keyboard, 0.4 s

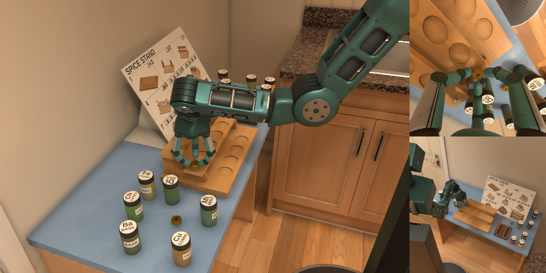R -43 586 735, 1 100 0, -6 0 -100, 29, tips 0 -23 153, 20 11 152, -19 11 152. Base. Camera 680, -2 57 82, 100 3 0

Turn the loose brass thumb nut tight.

> f3 w1 q24
